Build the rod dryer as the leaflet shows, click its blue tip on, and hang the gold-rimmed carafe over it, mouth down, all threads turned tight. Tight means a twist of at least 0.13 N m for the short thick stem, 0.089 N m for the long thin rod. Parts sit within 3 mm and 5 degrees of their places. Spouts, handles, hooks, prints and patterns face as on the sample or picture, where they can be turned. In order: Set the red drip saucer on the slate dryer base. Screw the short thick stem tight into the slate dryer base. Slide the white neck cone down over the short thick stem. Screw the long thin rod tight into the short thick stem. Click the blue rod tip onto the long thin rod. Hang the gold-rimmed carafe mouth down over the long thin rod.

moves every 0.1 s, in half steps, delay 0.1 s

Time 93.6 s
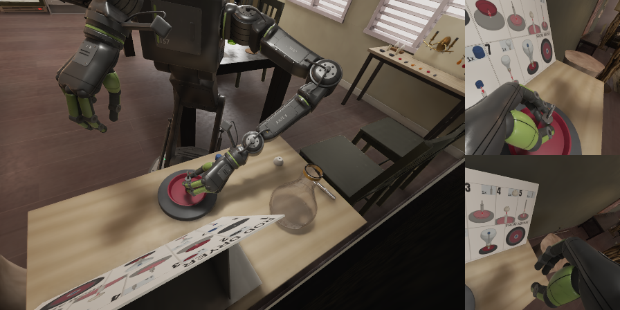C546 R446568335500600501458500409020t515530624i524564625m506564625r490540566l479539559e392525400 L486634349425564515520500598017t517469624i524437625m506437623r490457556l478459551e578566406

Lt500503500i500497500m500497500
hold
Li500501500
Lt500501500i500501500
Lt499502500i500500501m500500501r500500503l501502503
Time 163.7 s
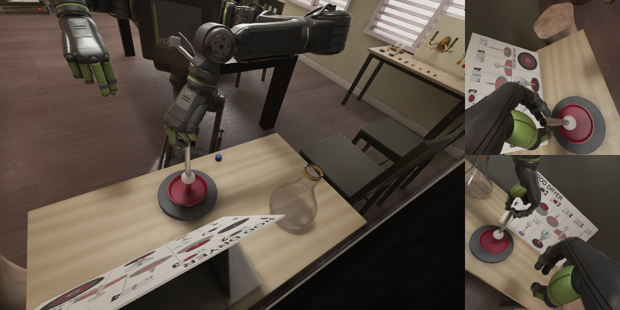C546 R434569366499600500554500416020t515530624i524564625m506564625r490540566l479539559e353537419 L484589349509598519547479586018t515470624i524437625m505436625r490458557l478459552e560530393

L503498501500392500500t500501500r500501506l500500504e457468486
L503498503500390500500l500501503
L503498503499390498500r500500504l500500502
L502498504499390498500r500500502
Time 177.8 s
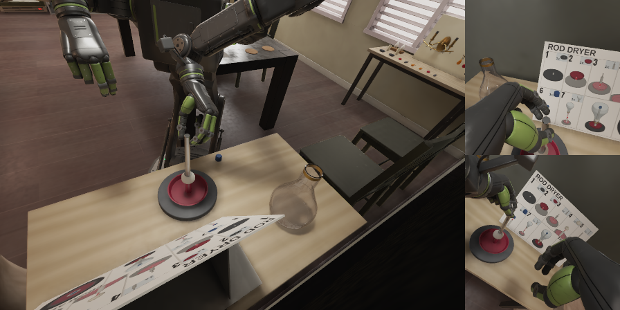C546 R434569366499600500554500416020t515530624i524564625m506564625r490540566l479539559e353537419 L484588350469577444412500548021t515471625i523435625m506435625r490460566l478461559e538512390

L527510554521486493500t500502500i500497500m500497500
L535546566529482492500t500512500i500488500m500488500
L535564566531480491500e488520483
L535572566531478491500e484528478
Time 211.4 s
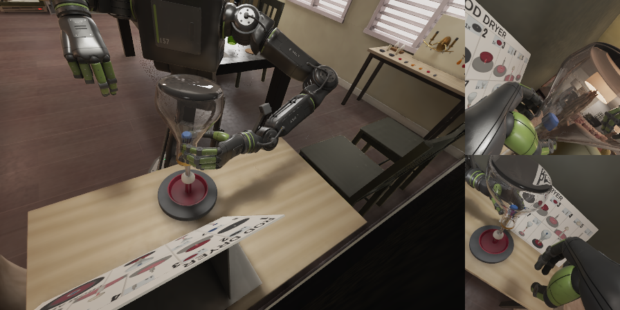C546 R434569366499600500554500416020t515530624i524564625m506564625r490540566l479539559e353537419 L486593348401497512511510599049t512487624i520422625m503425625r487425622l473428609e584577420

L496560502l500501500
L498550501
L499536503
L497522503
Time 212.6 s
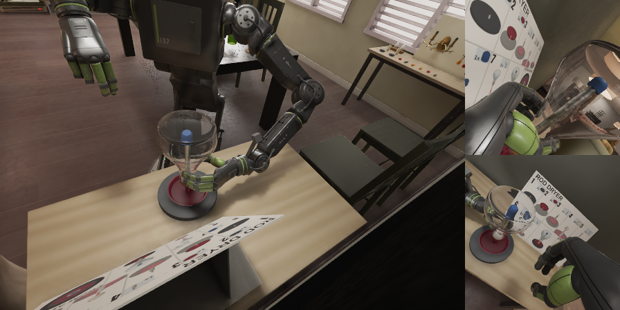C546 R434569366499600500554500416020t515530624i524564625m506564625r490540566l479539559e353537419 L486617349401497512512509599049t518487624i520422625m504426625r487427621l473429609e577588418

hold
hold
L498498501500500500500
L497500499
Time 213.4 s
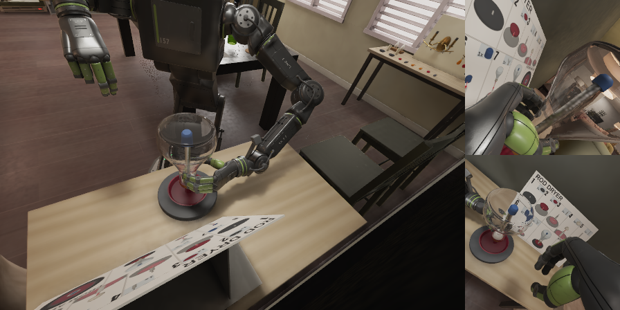C546 R434569366499600500554500416020t515530624i524564625m506564625r490540566l479539559e353537419 L486619349401497512512507599049t516487624i520422625m504426625r487427621l473429609e577588418

hold
L497494499
hold
hold
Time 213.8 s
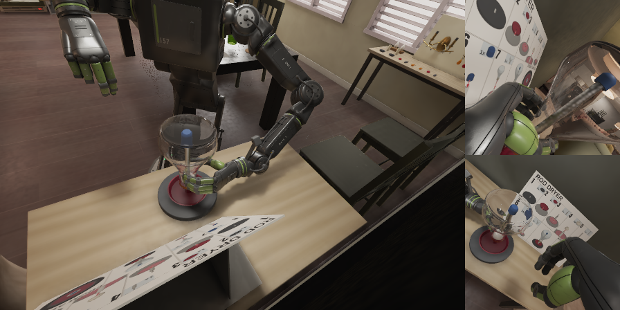C546 R434569366499600500554500416020t515530624i524564625m506564625r490540566l479539559e353537419 L486620349401497512512507599049t515487624i520422625m504426625r487427622l473429609e577588418

L497492499502498499500
L498492501506498498500
L498492501
hold
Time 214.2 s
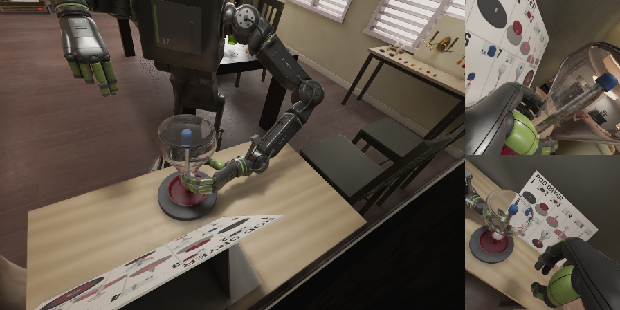C546 R434569366499600500554500416020t515530624i524564625m506564625r490540566l479539559e353537419 L486620349401498511511504599049t514487624i520422625m504425625r487426622l473429609e577587418

hold
L498494501503500501500
L498494501504500500500
hold
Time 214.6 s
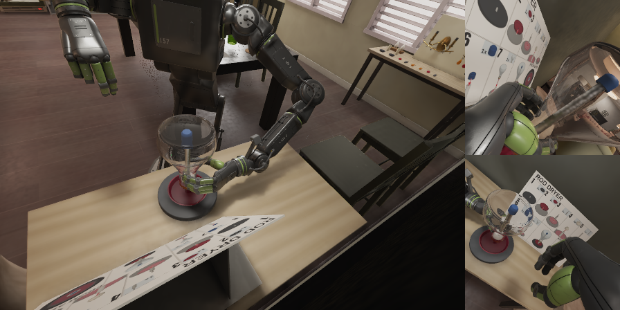C546 R434569366499600500554500416020t515530624i524564625m506564625r490540566l479539559e353537419 L486620349401498511511502599049t514487624i520422625m504425625r487426622l473429609e578587418

hold
hold
L498496501500500500500
L498498501
L498502501
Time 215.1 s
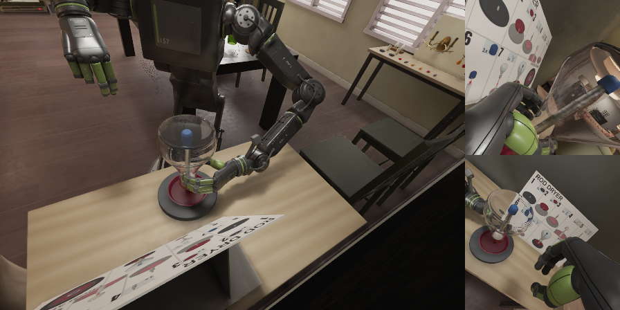C546 R434569366499600500554500416020t515530624i524564625m506564625r490540566l479539559e353537419 L486620348401498511511501599049t514487624i520422625m504425625r487426622l473428609e578587418

L498502501500500500500
L498502501
L499496503t504454485l499500500
hold
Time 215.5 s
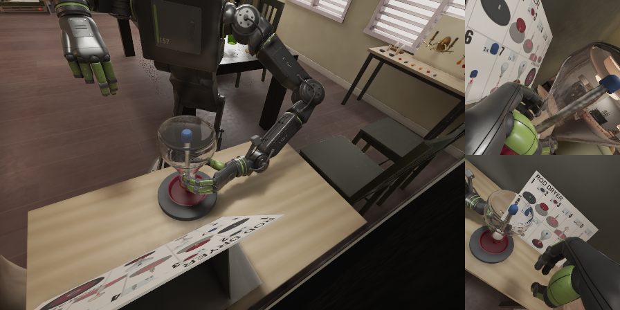C546 R434569366499600500554500416020t515530624i524564625m506564625r490540566l479539559e353537419 L486620348401498512512501599049t514487624i520422625m504425625r487426622l473428609e577587418

hold
hold
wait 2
L498496501502500499500
hold
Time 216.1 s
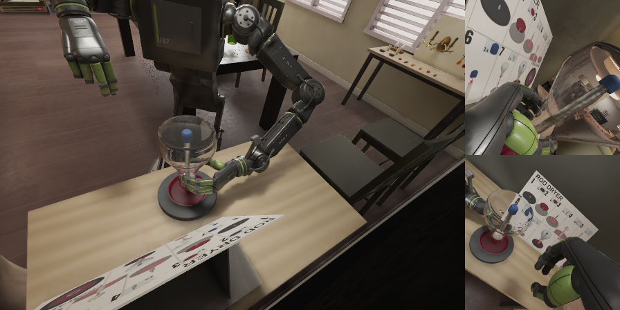C546 R434569366499600500554500416020t515530624i524564625m506564625r490540566l479539559e353537419 L486620349401498511511500599049t514487624i520422625m504425625r487425622l472428609e578587418

L498496501502500499500
hold
hold
L498498501t502476496i501511498m500507498r500503499
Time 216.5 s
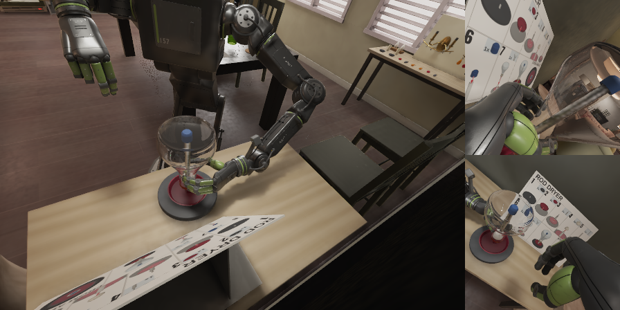C546 R434569366499600500554500416020t515530624i524564625m506564625r490540566l479539559e353537419 L486620348401498511512499599050t514488624i520422625m504425625r487425622l472428609e578586418

Lt499500500i500501500m500501500r500501500
Lt500502500i500498500m500498500r500498500l500498500
Lt500503499i500496500m500496500r500495500l500495500
Lt501508499i500489500m500489500r500489500l500485500
Lt501509500i500487500m500489500r500488500l500484499
Lt501505500i501494500
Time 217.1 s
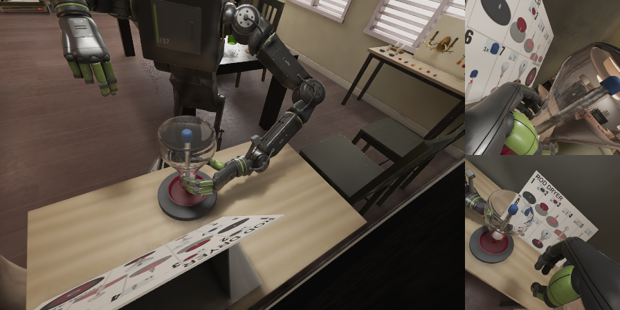C546 R434569366499600500554500416020t515530624i524564625m506564625r490540566l479539559e353537419 L486620348401498511512499599064t514495624i520414625m504417626r487417622l472417610e577586417

Lt501499501i501501500
Lt500496500
Lt500497500
Lt500498500
hold
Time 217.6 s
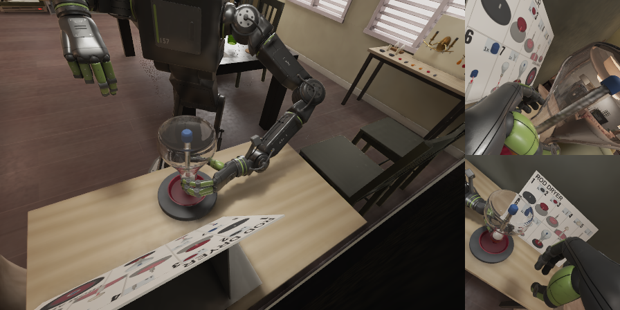C546 R434569366499600500554500416020t515530624i524564625m506564625r490540566l479539559e353537419 L486620348401498511511499599067t515494624i521412625m504412625r487412622l472410608e577587417

hold
hold
hold
L502498504
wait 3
L513496499t500504500i500496500m500496500r501496500l501498500
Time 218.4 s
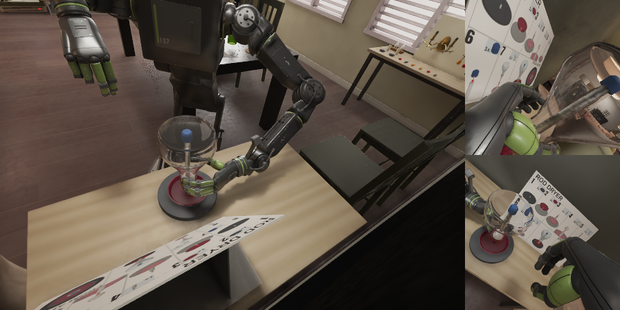C546 R434569366499600500554500416020t515530624i524564625m506564625r490540566l479539559e353537419 L486620348401498511511499599067t515494624i521412625m504412625r487412622l472410608e578586418

L527496497
L536498498r500497500
L539498499l500498499
L552498495
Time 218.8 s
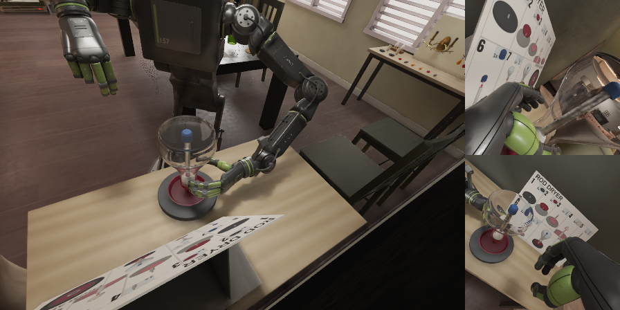C546 R434569366499600500554500416020t515530624i524564625m506564625r490540566l479539559e353537419 L493620348401498511511499599075t515498624i521408625m504408625r487408622l473408608e580584419

L569498492
L577498493
L577496493
L565498494
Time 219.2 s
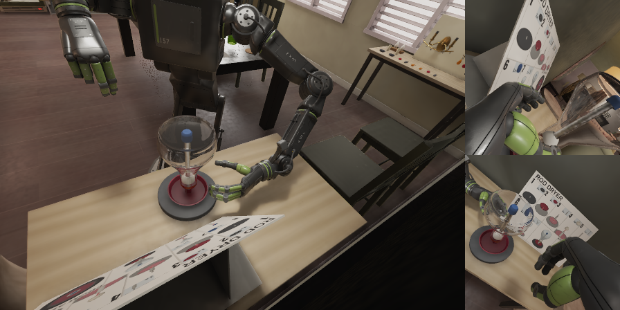C546 R434569366499600500554500416020t515530624i524564625m506564625r490540566l479539559e353537419 L510620346401499511511499599075t515498624i521408625m504408625r487408622l473409608e583580421

L546498495
L523498497
L504496500
hold
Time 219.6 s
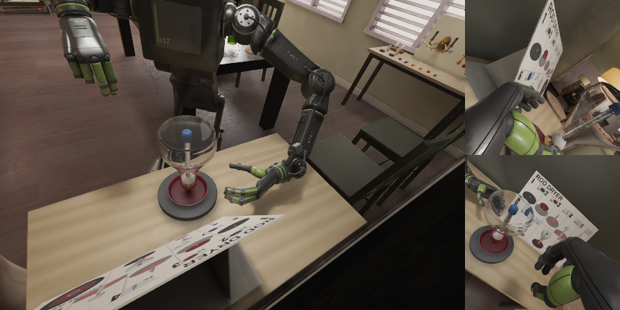C546 R434569366499600500554500416020t515530624i524564625m506564625r490540566l479539559e353537419 L516620345401499512512499599075t515498624i521408625m504408625r487408622l473409608e584579421

hold
hold
hold
hold
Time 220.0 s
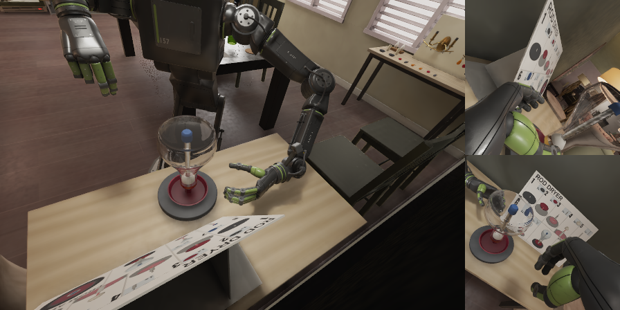C546 R434569366499600500554500416020t515530624i524564625m506564625r490540566l479539559e353537419 L516620345401498512512499599075t515498624i521408625m504408625r487408622l473409608e584579421

hold
hold
hold
hold
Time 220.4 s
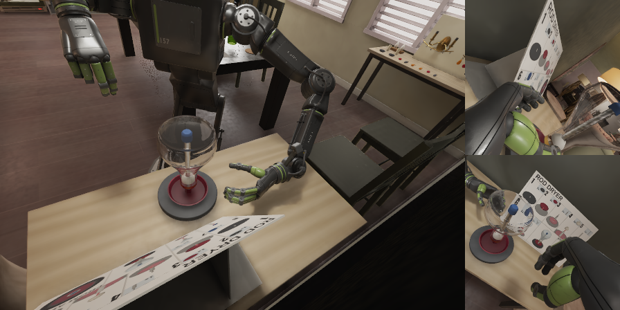C546 R434569366499600500554500416020t515530624i524564625m506564625r490540566l479539559e353537419 L516620345401498512512499599075t515498624i521408625m504408625r487408622l473409608e584579421

done
